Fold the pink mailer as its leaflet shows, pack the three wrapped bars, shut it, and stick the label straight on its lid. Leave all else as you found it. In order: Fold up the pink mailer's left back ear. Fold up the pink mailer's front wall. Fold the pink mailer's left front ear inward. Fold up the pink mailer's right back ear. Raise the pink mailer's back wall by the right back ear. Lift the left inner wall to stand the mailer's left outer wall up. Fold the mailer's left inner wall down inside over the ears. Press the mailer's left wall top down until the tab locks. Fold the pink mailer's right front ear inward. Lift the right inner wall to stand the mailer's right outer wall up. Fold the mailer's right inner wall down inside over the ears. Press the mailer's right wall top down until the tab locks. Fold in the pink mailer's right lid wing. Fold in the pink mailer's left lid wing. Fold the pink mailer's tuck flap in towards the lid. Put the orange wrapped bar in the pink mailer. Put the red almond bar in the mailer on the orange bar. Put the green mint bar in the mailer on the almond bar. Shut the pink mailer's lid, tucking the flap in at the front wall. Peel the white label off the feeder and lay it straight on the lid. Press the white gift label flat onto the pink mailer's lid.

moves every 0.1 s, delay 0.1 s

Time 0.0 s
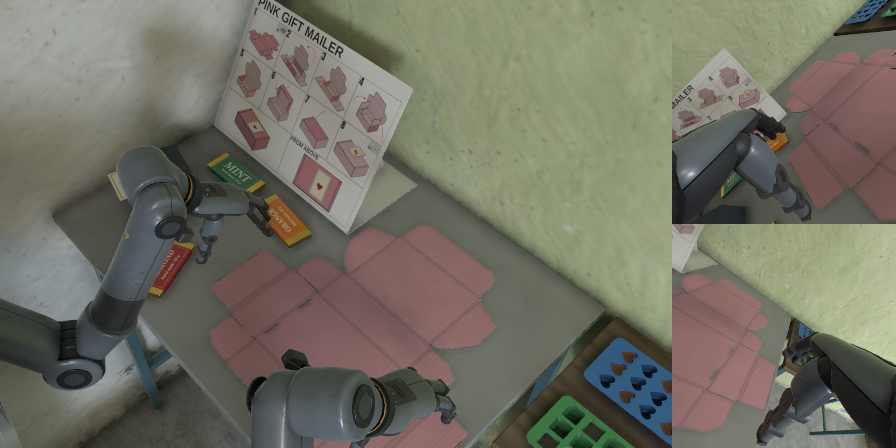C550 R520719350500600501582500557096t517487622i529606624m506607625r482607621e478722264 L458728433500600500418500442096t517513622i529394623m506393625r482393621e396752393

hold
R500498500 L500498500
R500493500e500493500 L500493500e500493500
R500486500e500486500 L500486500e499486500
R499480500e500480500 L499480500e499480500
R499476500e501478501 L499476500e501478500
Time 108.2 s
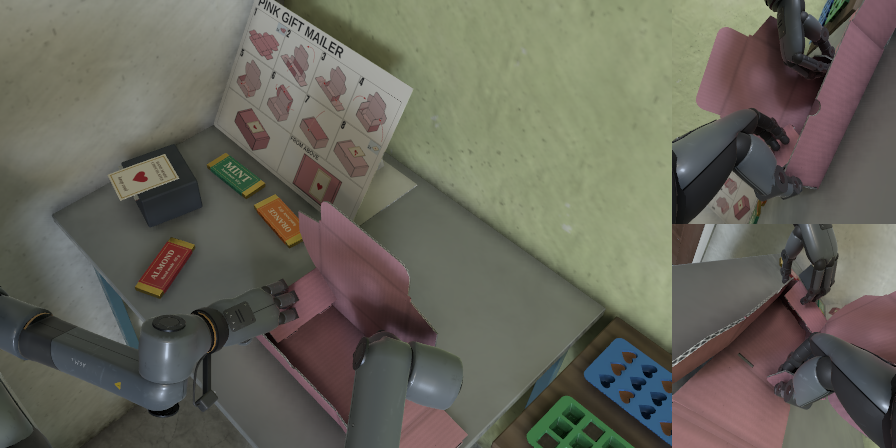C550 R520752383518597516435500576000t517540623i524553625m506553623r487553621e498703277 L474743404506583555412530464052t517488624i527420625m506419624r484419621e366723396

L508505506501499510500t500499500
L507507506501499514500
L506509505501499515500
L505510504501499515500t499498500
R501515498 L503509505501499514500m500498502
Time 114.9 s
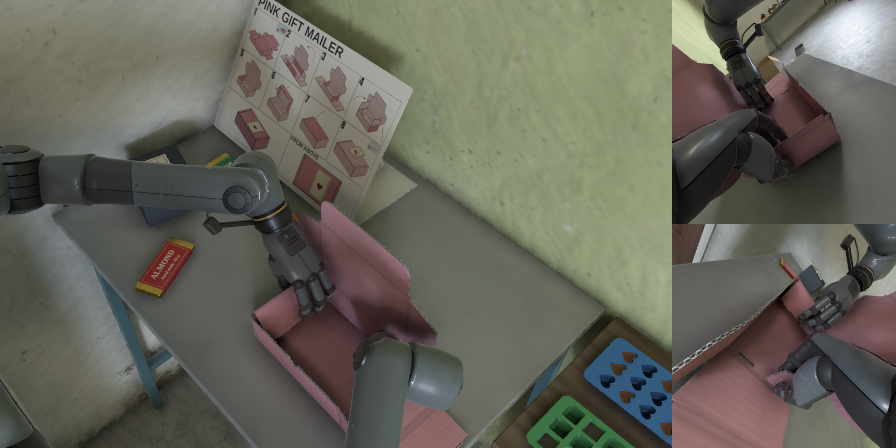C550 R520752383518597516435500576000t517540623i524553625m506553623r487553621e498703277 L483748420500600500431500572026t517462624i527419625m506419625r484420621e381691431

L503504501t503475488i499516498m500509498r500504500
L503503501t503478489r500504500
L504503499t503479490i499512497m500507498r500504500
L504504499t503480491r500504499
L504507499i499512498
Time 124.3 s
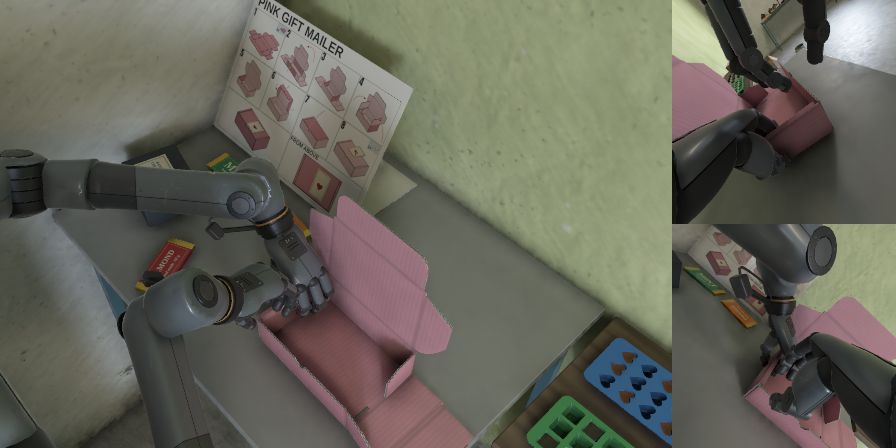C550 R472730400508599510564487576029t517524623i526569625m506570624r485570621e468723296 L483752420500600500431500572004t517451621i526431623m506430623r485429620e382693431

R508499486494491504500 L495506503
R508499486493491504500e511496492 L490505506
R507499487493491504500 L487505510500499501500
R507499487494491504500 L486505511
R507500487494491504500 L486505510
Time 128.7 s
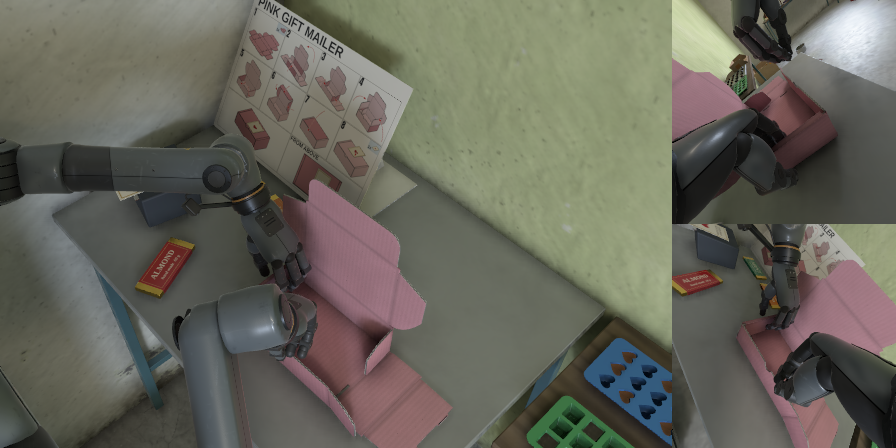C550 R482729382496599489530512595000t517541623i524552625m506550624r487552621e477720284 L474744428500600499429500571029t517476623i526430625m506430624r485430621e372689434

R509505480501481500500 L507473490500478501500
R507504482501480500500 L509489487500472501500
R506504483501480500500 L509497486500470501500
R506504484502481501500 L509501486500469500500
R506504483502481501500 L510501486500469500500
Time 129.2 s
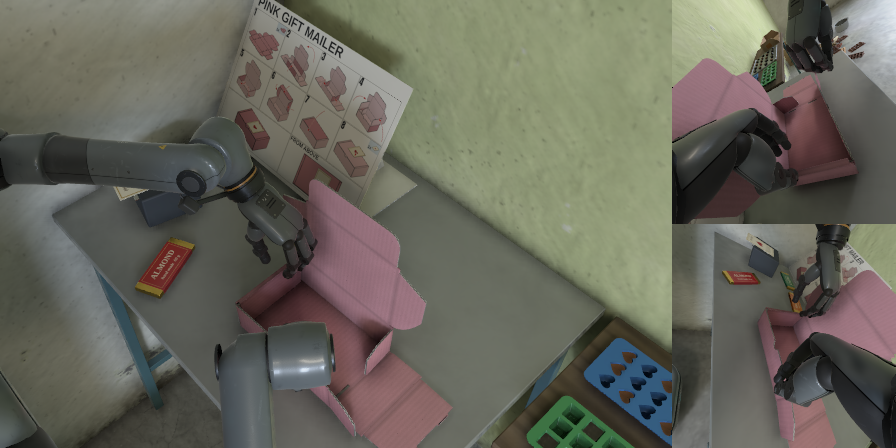C550 R488732370500600490491510599000t517541623i524552625m506550624r487552621e481715268 L478731422498600500406498534029t517476623i526430625m506430624r485430621e368688435

R505504483502481501500 L510501485500470501500
R505505484502481500500 L510501486501470501500
R506511485502482500500 L508512488501473500500
R506519486502484501500 L507525490501477500500
R505528492501489501500t500502499 L504542493500486500500
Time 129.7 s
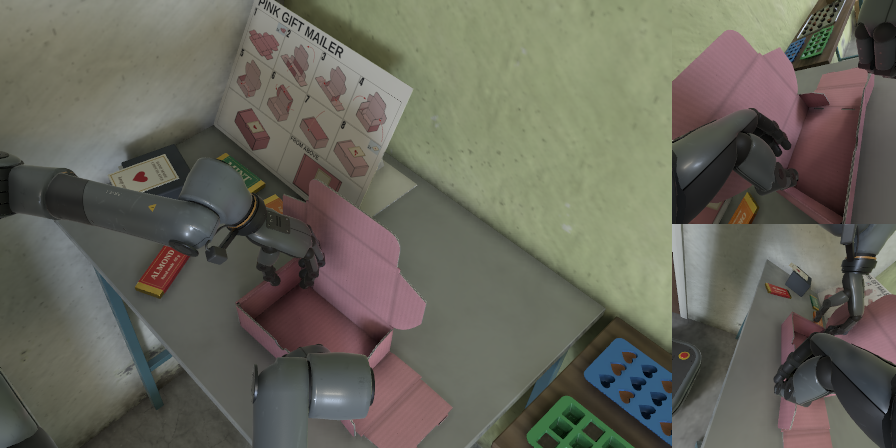C550 R490735363503600494461506592000t517541623i524552625m506550624r487552621e482711261 L482733416497600499401497486029t517476623i526430625m506430624r485430621e372695430

R503535498e491505498 L502553497500494500500
R501527501 L499543500
R500513501t501503499 L499521501
L499506500
R500501500
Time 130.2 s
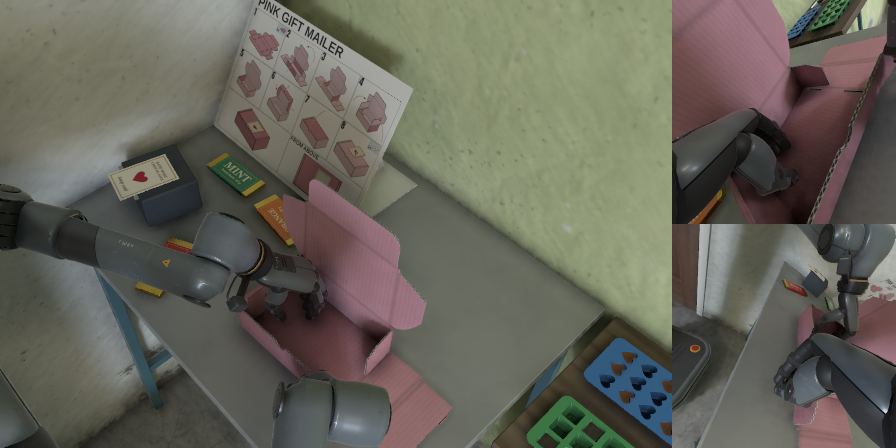C550 R492748361502600496452505588000t517540623i524552624m506550624r487552621e479712260 L483752414497600499404496473029t517476623i526430625m506430624r485430621e372704423

L500500500
hold
hold
hold
hold
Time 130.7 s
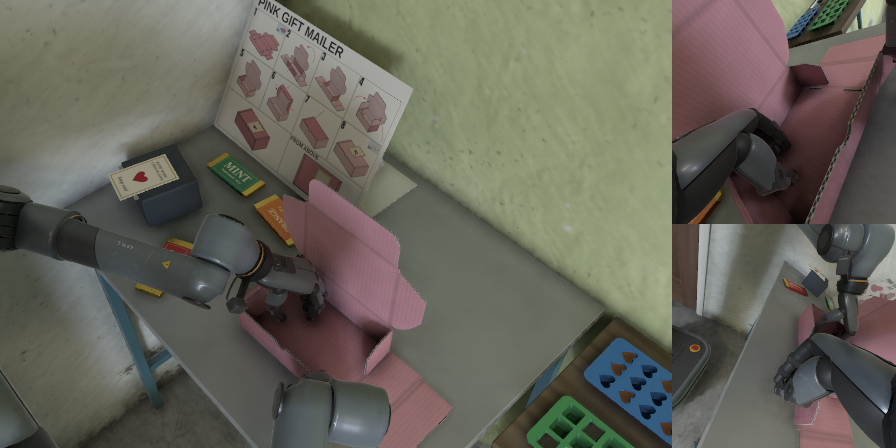C550 R492748361502600496452505588000t517540623i524552624m506550624r487552621e479712260 L483753414497600499404497473029t517476623i526430625m506430624r485430621e372704423

R499499499 L498498499
hold
R499499500
hold
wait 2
L499501500
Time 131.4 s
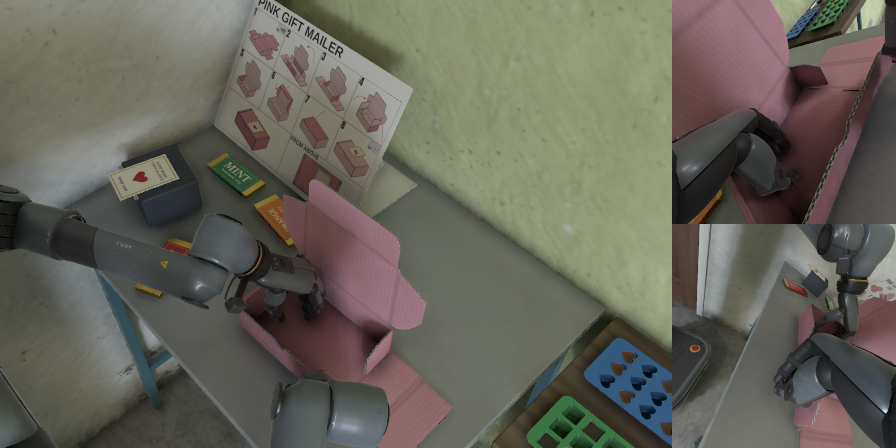C550 R492748361502600496452505588000t517540623i524552624m506550624r487552621e479712259 L483752414497600499404497473029t517476623i526430625m506430624r485430621e372704423

L499504500
L500507500
L500507500
L500506500
L499506499
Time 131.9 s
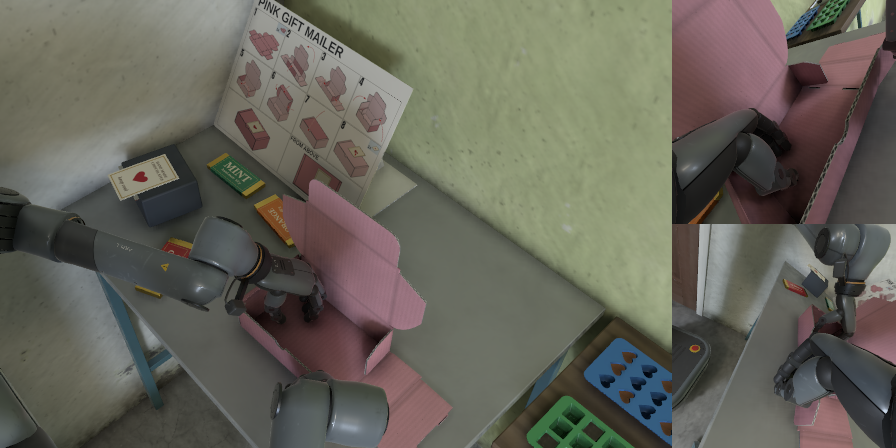C550 R492748361502600496452505588000t517540623i524552624m506550624r487552621e479712260 L483754414498600499404498473028t517476623i525432624m506430624r485430621e371705423

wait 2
Li500498501
L499509500i500497501
L499512500
L498514499m500499501
L497515499i500495501
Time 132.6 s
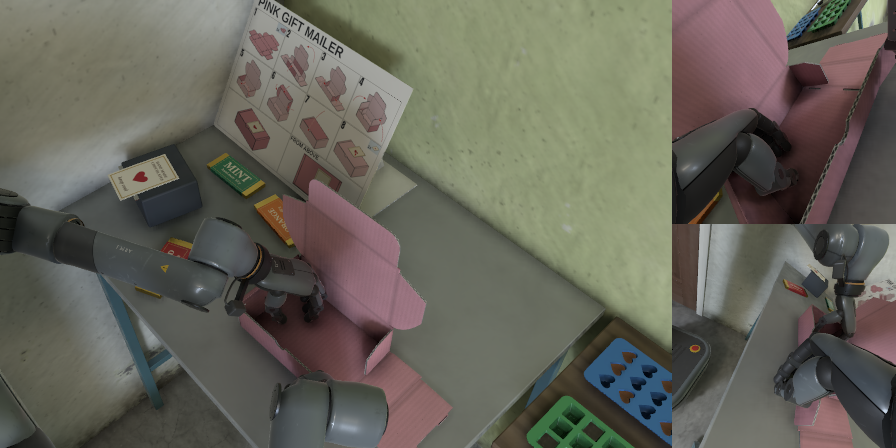C550 R491748361502600496452505588000t517540623i524552624m506550624r487552621e479712260 L483754414499600499404499473027t517476623i525433624m506431624r485430621e371705422

hold
Li500494501
hold
Lt500501501i501493502
R503501501501499500500 L498516500m500498501
R509501499505497503500 L498517500
R515501498508496505500 Li501492502
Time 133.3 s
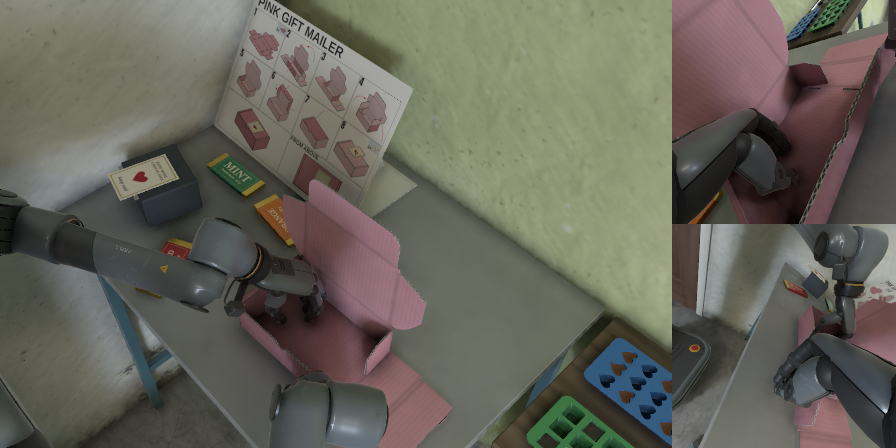C550 R492748361502600497451503587000t517540623i524552624m506550624r487552621e479712259 L483754414499600499404499473027t517475624i525433624m506431624r485430621e371705422

R519501499510497506500 Lm500498501
R519501501511499507500 Li501491502
R519501502511500507500 Lt500502500
R519502504510500507500 Li501490502
R518502508511501507500
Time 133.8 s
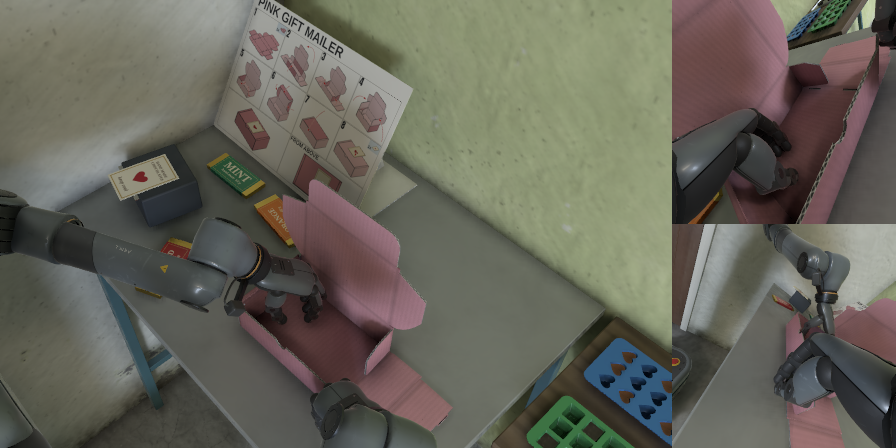C550 R501748361489598518449479583000t517540623i524552624m506550624r487552621e477712258 L483754414499600499404499473027t517476624i525433624m506431624r485430621e371705422

R516502512512502507500 L498518499i501489502
R515502513512502507500
R515503516512502508500 Li501488502m500497502
R511504525513504508500
R507504532513505508500 Li501487502
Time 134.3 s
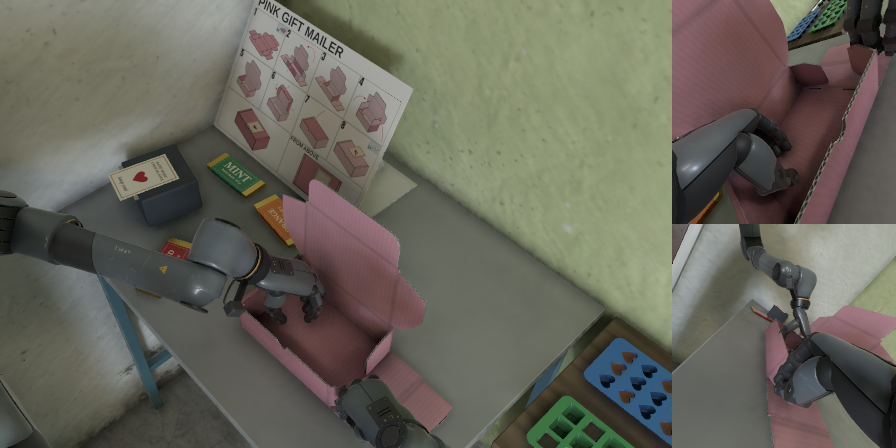C550 R507748369478588541458453578000t517540623i524552624m506550624r487551621e475717265 L483754414499600500404499473027t517476623i525433624m506431624r485430621e371705422

R503504530508502510500
R499505525503499511500 Lt499502501i501486502
R495505522499496510500
R490505521497495509500 Li501485502m500496502
R487504519496495507500 Lt499503500m500496501
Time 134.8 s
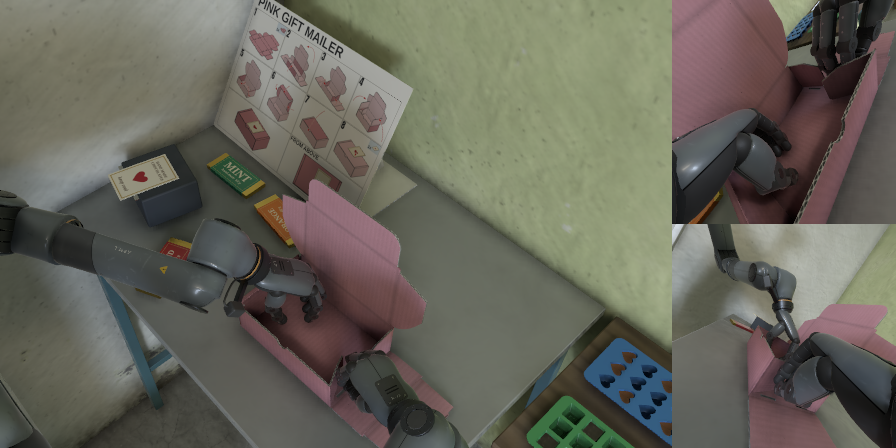C550 R504749382462581545465442574000t517540623i524551624m506550624r487551621e478719277 L483754414499600500404499473027t517475624i525432625m506431625r485430621e371705422

R483504517497495506500 Lt499504500
R483503510498497503500t500503499 Li501485501
R486502504
R493501501 Li501484502
Ri500498500
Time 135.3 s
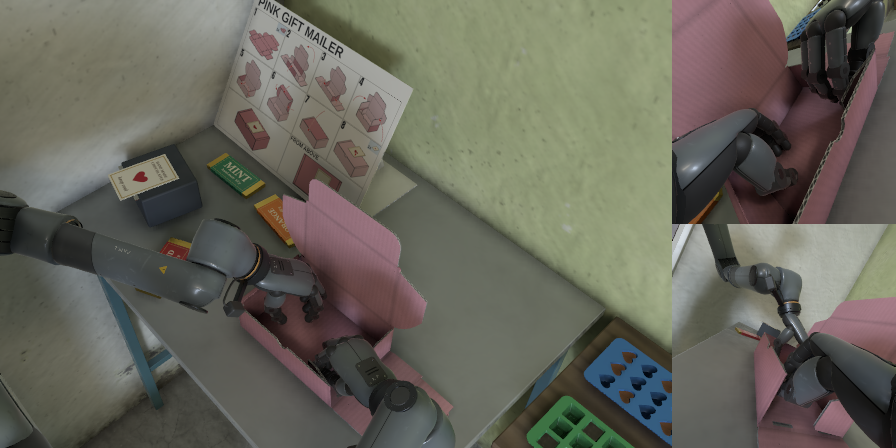C550 R495750386456580541464443574000t516540623i524551624m506550624r487552621e477720280 L483754414499600500404499473028t517475623i526431624m506430624r485430621e371705422

Lt499505501
R502502502 Lm500497502
Ri500498499
hold
R503503502i500498499 L498518500t499506501i501484502
R504504503
Ri500497499
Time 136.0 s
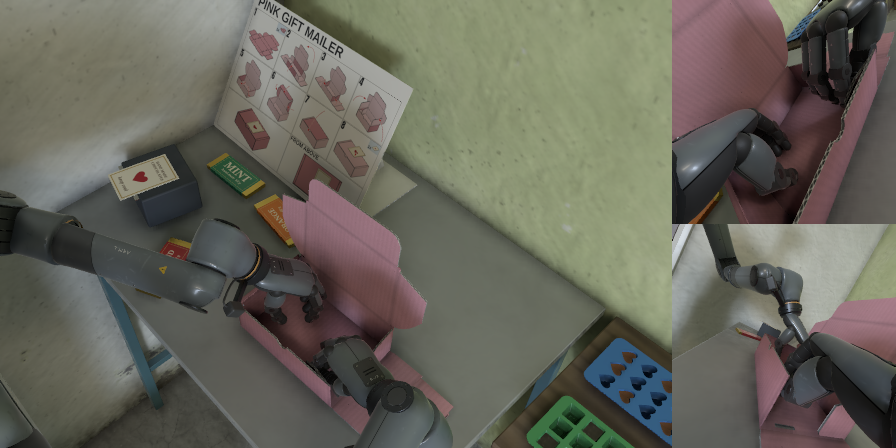C550 R496750386456580541465442574000t516540623i524552625m506550624r487552621e477719280 L483754414500600500404500473028t517475623i526431624m506430625r485430621e371705422

hold
hold
R511495499500501500500t501502500i500499500m500501500r500501500
R521487496501502498500t500494501i501507501m500510501r499509501
R526473491501503495500t500482501i502518501m500523503r499517501 Li502483502
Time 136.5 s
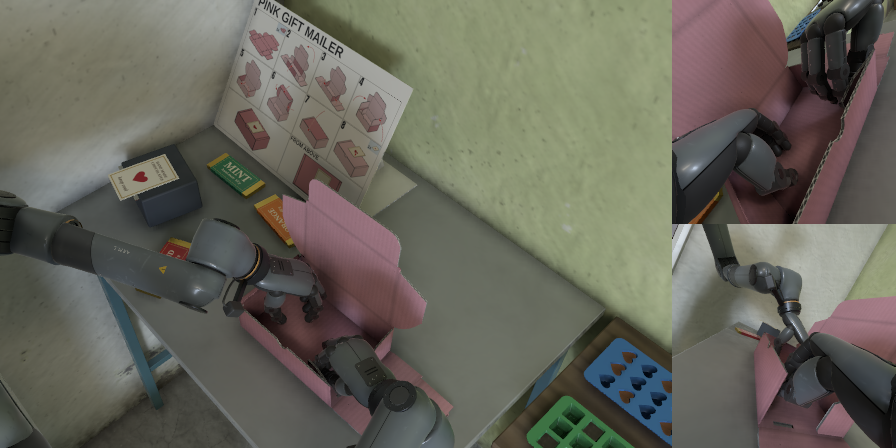C550 R498748386457580542465442574000t517540623i524552625m506551624r487552621e478719280 L483754414500600500404500473029t517476624i526431625m506430625r485430621e371705422

R527464487500504491500t501482501i502522500m500523500r498520501 Lt499506501
R525468488493501487500t500483500i502516500r499513499
R523477492485498484500i501510499m500507498r499508499
R523484496480495483500r500505499 Lm500498501
R525489496480493484500 Lt500504500
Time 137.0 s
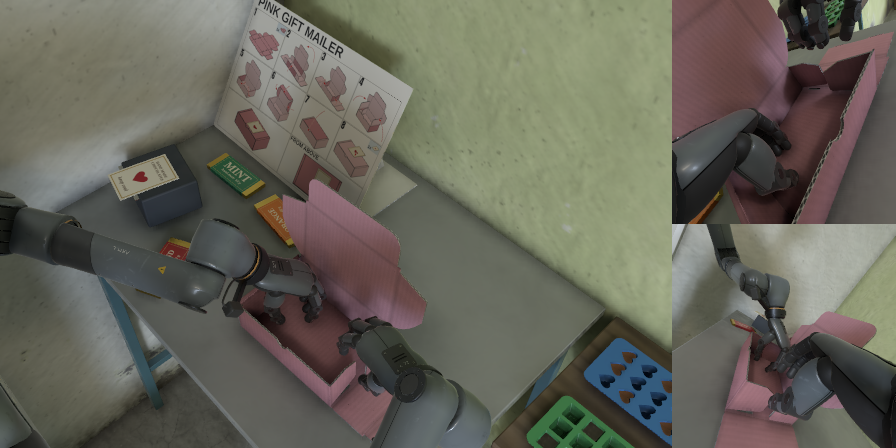C550 R510734380474590535456457579038t517520624i526573625m506574624r485572621e486713275 L483754414500600500404500473030t516477624i526431625m506430625r485430621e371705422

R535495490485490491500
R546503483491487500500
R549515481497486508500 Lt500502500m500499501
R543528482500487511500 Li502484501
R527542490501492508500 Lt500501500
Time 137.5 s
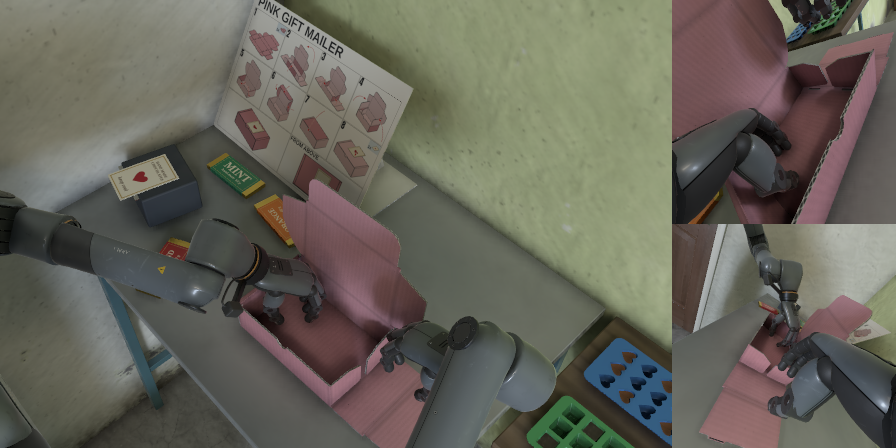C550 R531734371478597510436478573041t516518624i526576625m506576624r485576621e503698288 L483754414500600500404500473032t516479624i526431625m506430625r485430621e371705422

R512549497501497504500 Lt500499500
R504537500 Lm500499501
R503518501 Lt501497500i500497501m500501500
Lt501492499i500503500m500502500
Lt501489498i500505499m500503499
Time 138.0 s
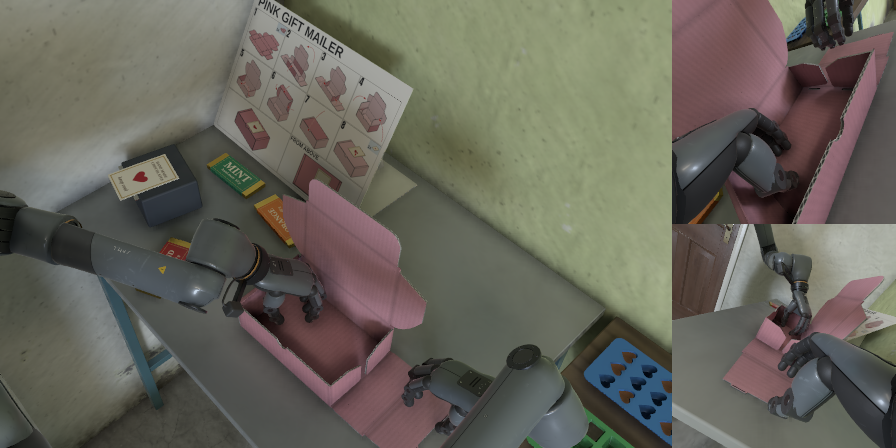C550 R535750369472596510433473570041t516518624i526576625m506576624r485576621e502698294 L483754414500600500404500473032t516479624i526431625m506430625r485430621e371705422

Lt501489498
Lt501490498
R501502501 Lt501493499i500502500
hold
R501503502
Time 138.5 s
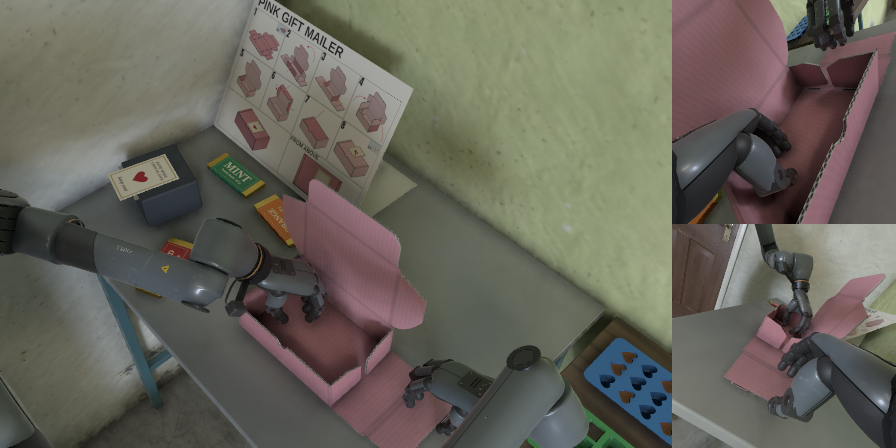C550 R536750369472596510433474570041t516518624i526576625m506576624r485576621e502698294 L484754414499600499404499473025t516475623i525433624m506433624r485430621e372705422

R501505502 L496518499
R501506502 Lt501497500
R502507501 Lm500499500
R502507501 Lt501498500i500501500
R501507501
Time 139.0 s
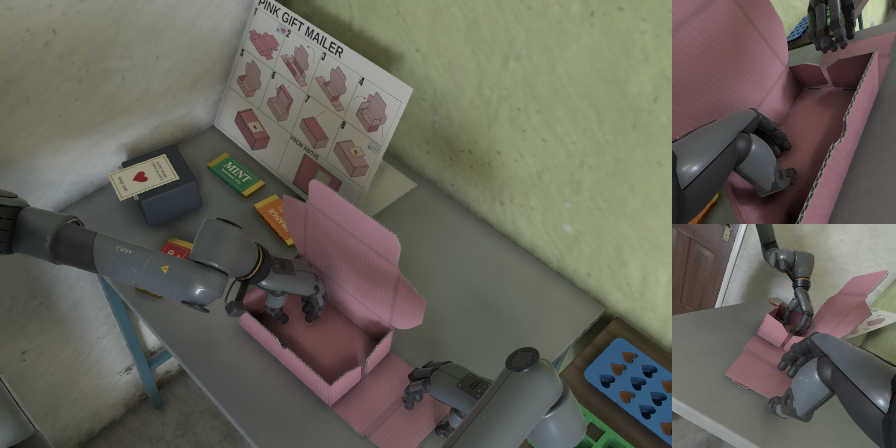C550 R535752369472596510433474570041t516518624i526576625m506576624r485576621e502698295 L484754414499600499404499473025t516474623i525433624m506433624r485430621e372705422

R501501501 Lt501499500
Li500501501
hold
hold
hold
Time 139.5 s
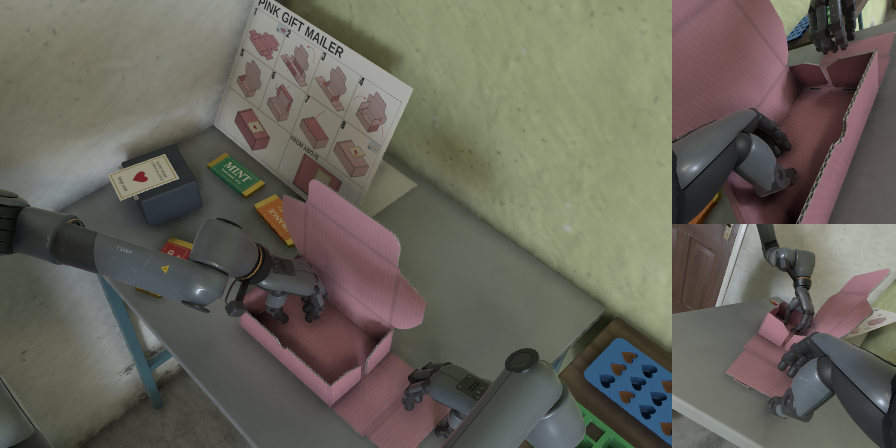C550 R535753369472596510433474570041t517518624i526576625m506576624r485576621e502699295 L484754414500600499404499473026t516475623i525433624m506432624r485430621e372705422

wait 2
R501502503
R499502504
R498502505
R497502505 L496519499
R497502505
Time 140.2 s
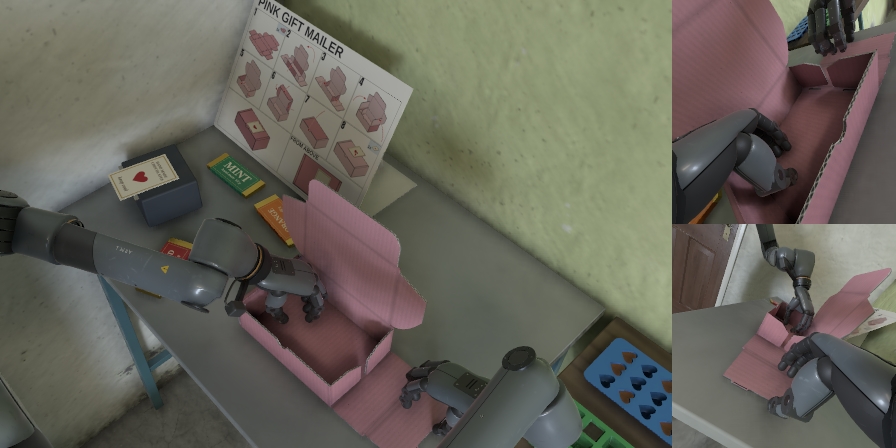C550 R534753370472596510433474570041t517518624i526576625m506576624r485576621e501699295 L484754414500600499404500473026t516475623i525433624m506432624r485430621e371705422

R497502505
R497502506
R497502506
R497503506
R497503506t501503499
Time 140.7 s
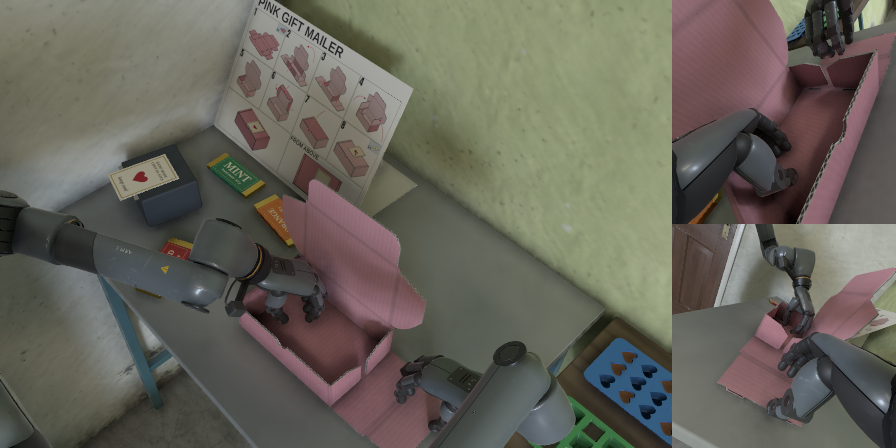C550 R532752372473596509433474570046t516514624i526576625m506576624r485576621e501700295 L484754414500600499404499473026t516475623i525433624m506432624r485430621e372705422

R502502501500500500500t501505499
R503503500t501508499
R502503501500500501500t501508499
hold
Rt500507499
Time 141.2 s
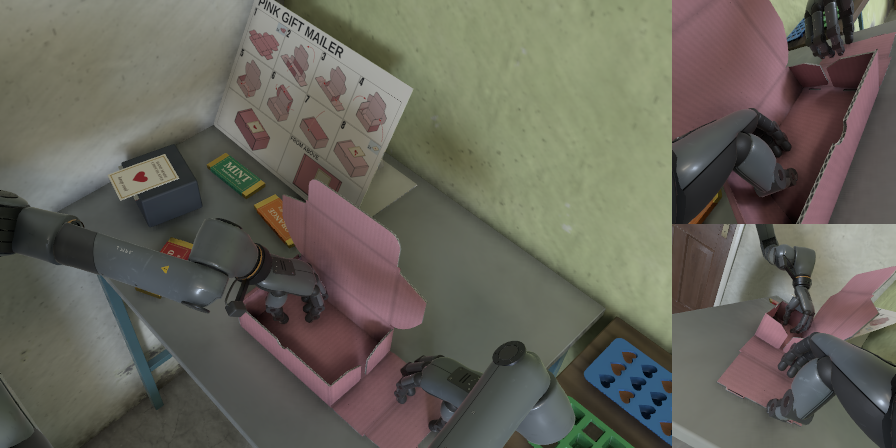C550 R533752372473596509433475570044t517515623i526576625m506576624r485576621e501700295 L484754414500600499404499473026t516475623i525433624m506432624r485430621e372705422

hold
Rt500508500
R498502504
R497502505t501509500
R497501505
R498498505t501511499
R498493505t501513499
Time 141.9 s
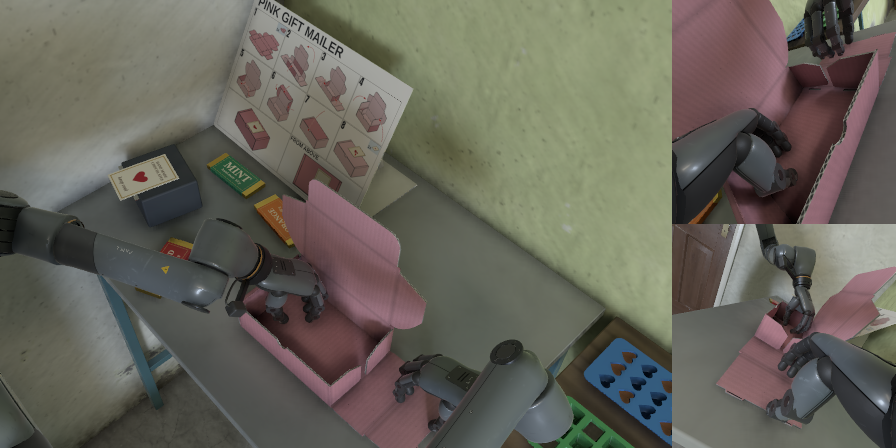C550 R532752372473596509433475570046t516513624i526576625m506576624r485576621e501700295 L484754414500600499404499473026t516475623i525433624m506432624r485430621e372705422

R497487506
R494483508t501515498
R492481510t502516498
R490482513t502518497
R487484516t502519497
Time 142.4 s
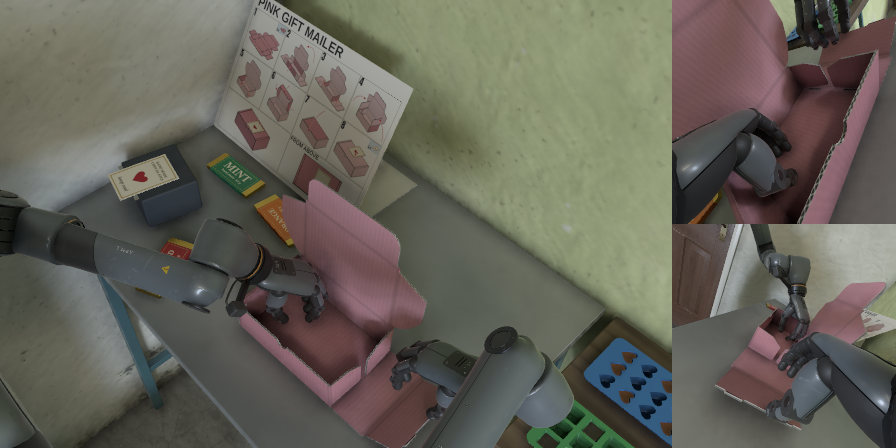C550 R530742374474596509433475571046t516513624i526576625m506576624r485576621e501700293 L484754414499600499404499473026t516475623i525434624m506432624r485430621e372705422

R485488517t502519497
R484492518t502518497
R490494512
R501492502t500503500
R516494487t499491502
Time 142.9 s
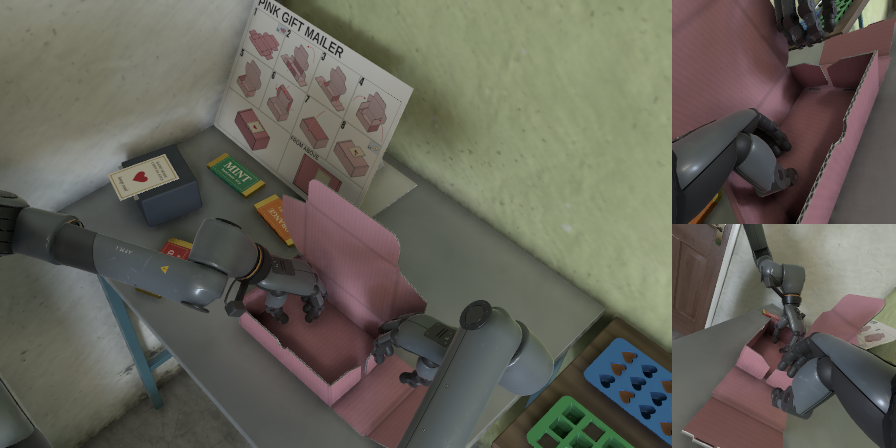C550 R524735380473596509433475570028t518531621i526576625m506576624r485576621e501700293 L484754414500600499404500473026t516475623i525433624m506432624r485430621e371705422

R527504476t498488502
R525511477504501501500t499489502 L496519499
R517513484509502500500
R511514489511502500500
R510514490512502500500t500499500
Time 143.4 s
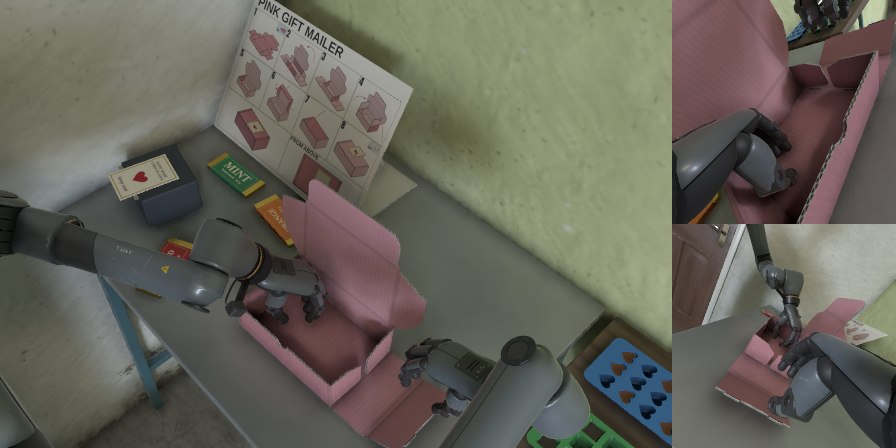C550 R534739370473594520435467568041t517518624i526576625m506576624r485576621e501700288 L484754414500600499404499473026t516475623i525433624m506432624r485430621e372705422

R509520493512502504500
R508527495511501508500
R502525502510500509500 L495519499
R495517508508499508500
R488509514504500505500
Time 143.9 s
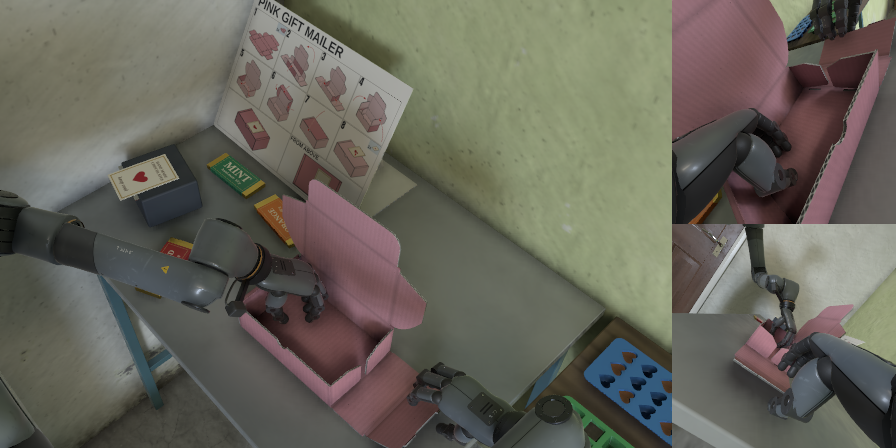C550 R535749369463584538441446560041t517518624i526576625m506576624r485576621e499702292 L484754414500600499404499473026t516475623i525433624m506432624r485430621e371705422

R484501518
R485489518500500500500 L496519499
R488475515
R488465515
R485463517e500500490
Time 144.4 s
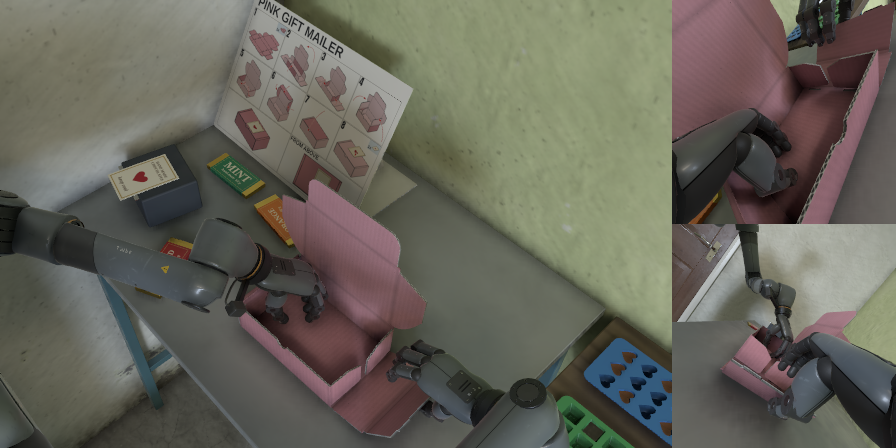C550 R527740377462584539442445560043t517516624i526576625m506576624r485576621e496706290 L484754414500600499404499473026t516475623i525433624m506432624r485430621e372705422

R481465521499500499500e500500494
R477471525497500498500t500502500
R474480529496500497500t500503500
R473487530495500496500
R474496529495500495500
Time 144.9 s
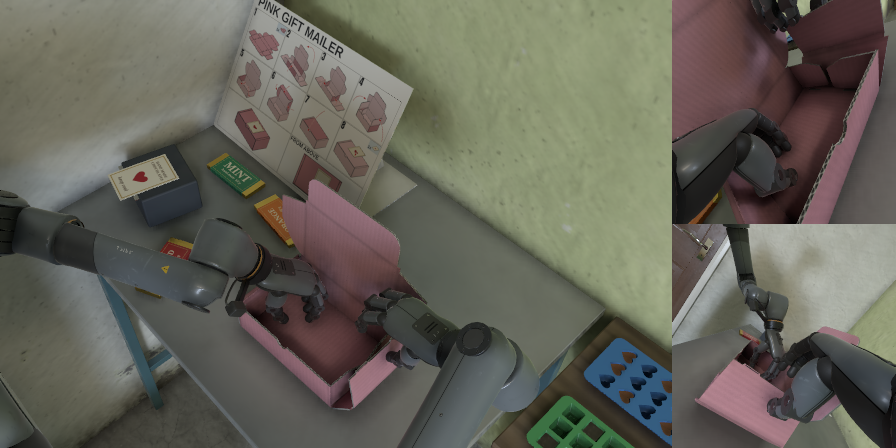C550 R515726388465587536440450562043t517516624i526576625m506576624r485576621e495706289 L484754414500600499404499473026t516475623i525433624m506432624r485430621e372705422

R476503528494500494500t500503499
R478510525493500494500
R481516521492500493500
R485520517492500493500
R490522513493500493500
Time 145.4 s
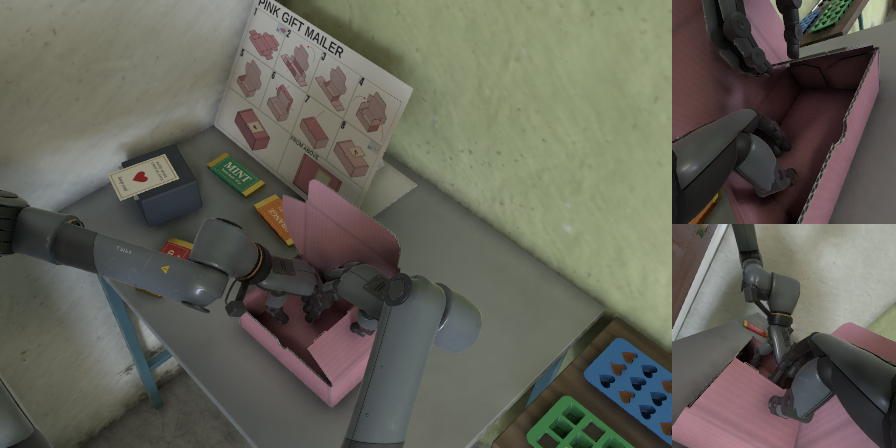C550 R502731400478595522434468568041t516519623i526576625m506576624r485576621e495706297 L484754414500600499404499473026t516475623i525433624m506432624r485430621e372705422

R494517509496500496500
Rt501500501
hold
hold
hold
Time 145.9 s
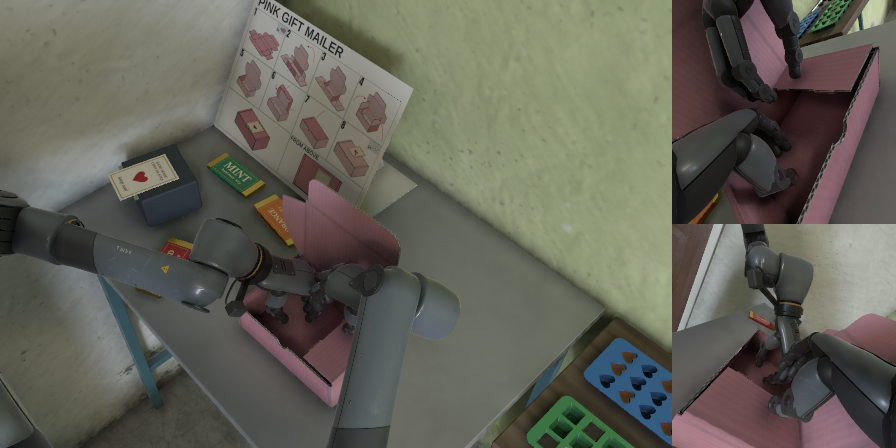C550 R500735402481596519433473569040t517519624i526576625m506576624r485576621e494706298 L484754414500600499404499473026t516475623i525433624m506432624r485430621e372705422

R505498499t501497500i500501500m500501500r500501500
R509493495501500501500t501492500i500505500m500505500r500505500
R520487483505500505500t501491500
R531484473509500509500t500491500m500504500
R532486472509500510500t500493500
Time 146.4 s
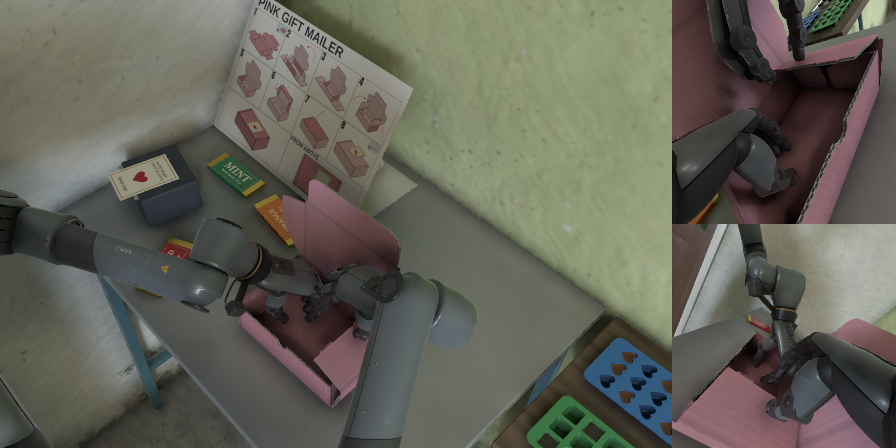C550 R507729395476594525435465567052t518512624i527580625m506580624r484580621e496706293 L484754414500600499404500473026t516475623i525433624m506432624r485430621e372705422

R527490477508500509500r500501500
R523493481507500507500t500498500
R524494481507500507500t500501500
R531495473509500510500t500504500
R538500465511500512500
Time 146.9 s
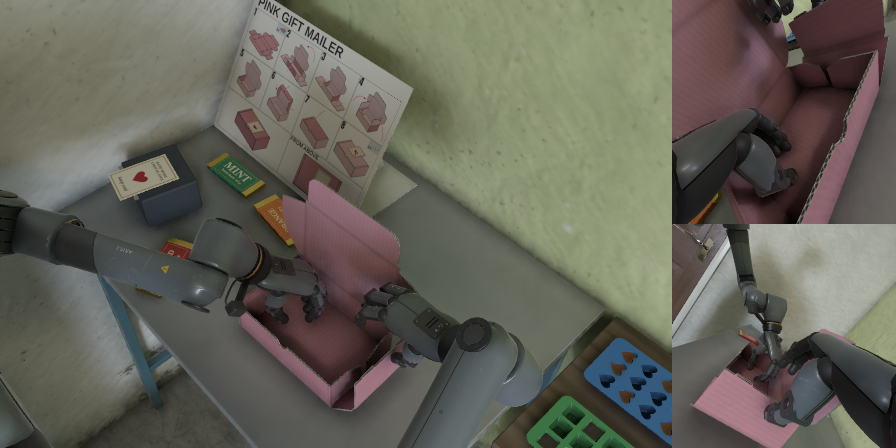C550 R521723383462584539441445560055t517509624i527581625m506581624r484581621e497705288 L484754414500600499404500473026t516475623i525433624m506432624r485430621e372705422

R537512467511500511500
R530523474509500509500
R518532486506500507500
R507535498505500506500
R494531509503500504500
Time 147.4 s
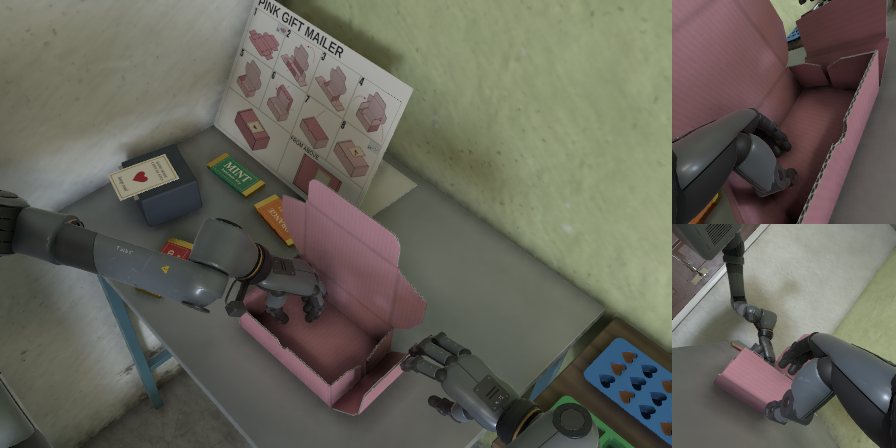C550 R533734371450569552452428550053t517512624i527581625m506581624r484581621e498703292 L484754414500600499404499473026t516475623i525433624m506432624r485430621e372705422

R485523517501500502500
R482514521
R480507522
R480503522
R481501521500500500500e492508499
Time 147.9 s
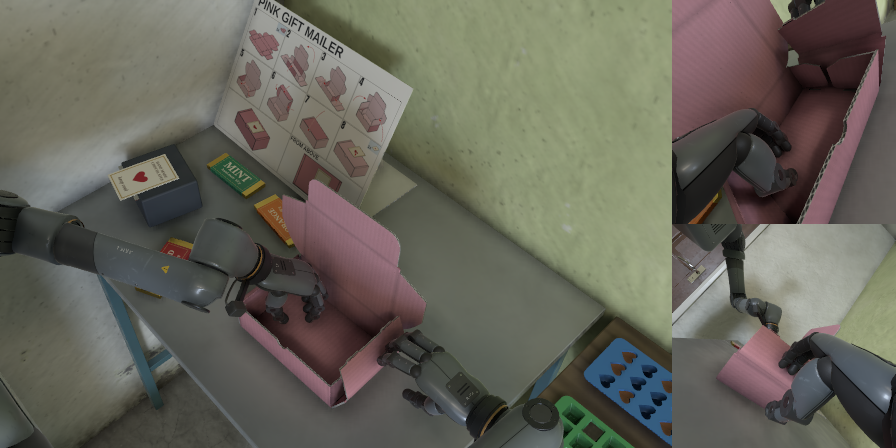C550 R522740381449568553453426549053t517512624i527581625m506581624r484581621e493708295 L484754414500600499404499473026t516475623i525433624m506432624r485430621e372705422

R482499521
R484497519
R486495517
R489496514i500501500
R492499511499500500500
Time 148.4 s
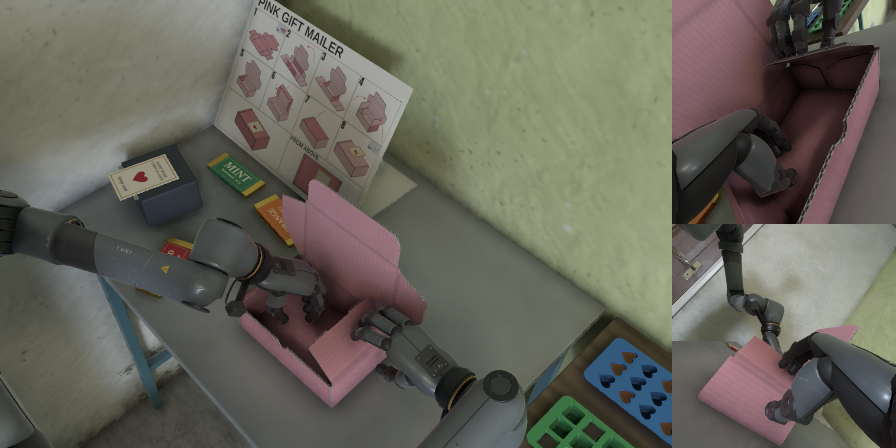C550 R513738389449568553453426549052t517512624i527581625m506581624r484581621e490711296 L484754414500600499404499473026t516475623i525433624m506432624r485430621e372705422

R495501508498500498500
R497502506494500494500
R498503506490500491500
R498504506487500488500m500501501
R497506506487500487500
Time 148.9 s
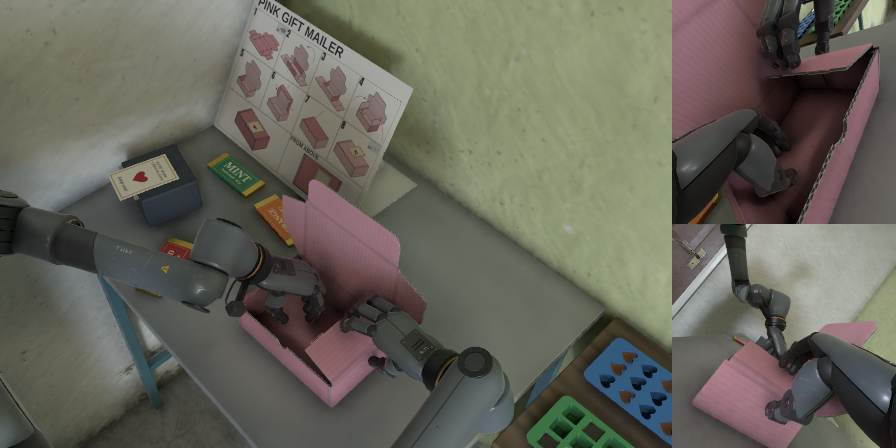C550 R511739392456578545446437556053t517512624i527581625m506581624r484581621e490711295 L484754414500600499404499473026t516475623i525433624m506432624r485430621e372705422

R497506505487500488500
R498507505487500489500
R499507505487500488500
R499508505487500487500
R498508505487500487500
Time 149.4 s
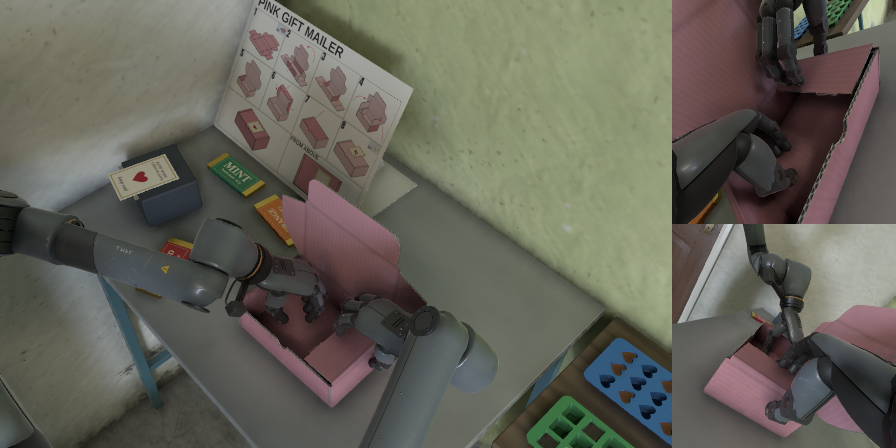C550 R510742393479595522434469568053t517512624i527581625m506582625r484581621e493708294 L484754414500600499404499473026t516475623i525433624m506432624r485430621e372705422

R498508505486500487500
R499509504486500488500
R499509504487500488500m500499500
R500507503492500493500
R500503503497500498500m500501500
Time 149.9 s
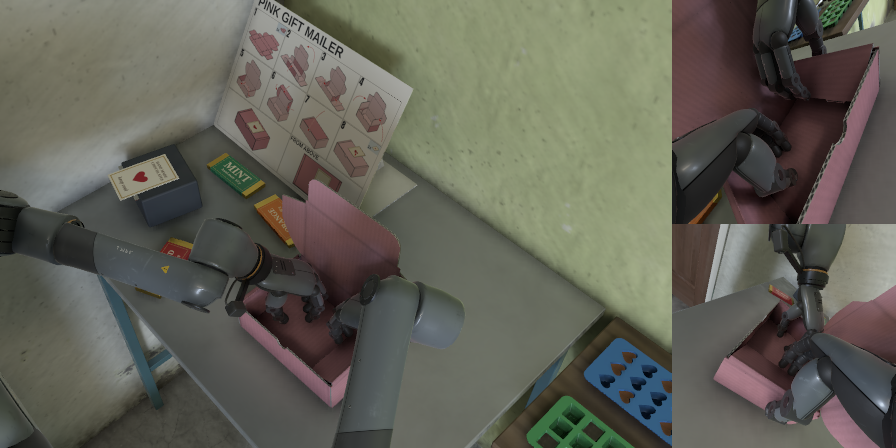C550 R509745394499600501430499572052t517512624i527581625m506579624r484581621e496705297 L484754414500600499404499473026t516475623i525433624m506432624r485430621e372705422

Rm500503500
hold
Rm500504500
Rm500504501
Rt499503500i500497500m500502501r500497500
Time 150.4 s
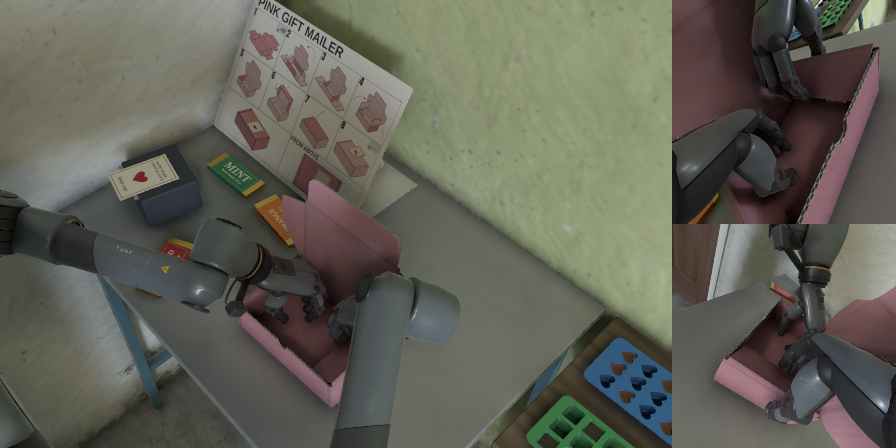C550 R509745394499600501430499572052t517512624i527581625m506579624r484581621e496705297 L484754414500600499404499473026t516475623i525433624m506432624r485430621e372705422

R502503501t499505500i500495500r500495500
R502503500m500501501
R502504499t500499500i500495500r500495500
Ri500499500r500495500
R503503500t501507500i500497500m500499500r500497500
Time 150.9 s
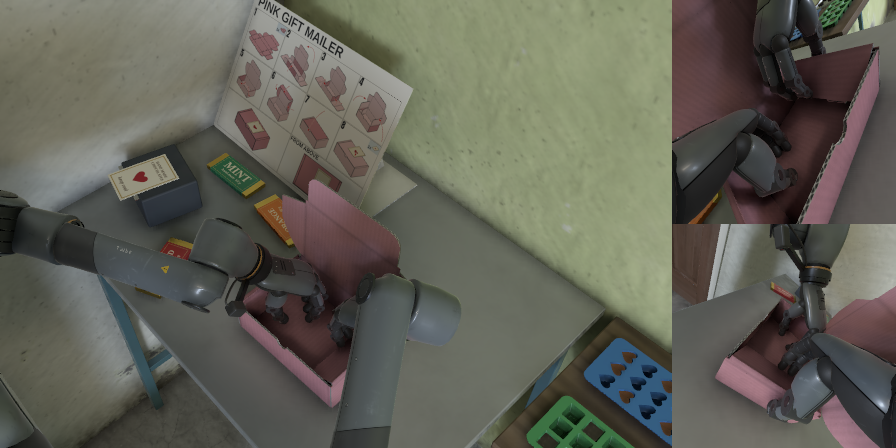C550 R509746393499600501430499572047t516514624i526576625m506579624r485575621e496705297 L484754414500600499404499473026t516475623i525433624m506432624r485430621e372705422

R504503499m500499500
R504503499i500497500m500498500r500499500
R503503500t500507499i500495499m500497500r500498500
R503503500t500507499i500494499m500496500
R503503500t500508499i499493499r500497499
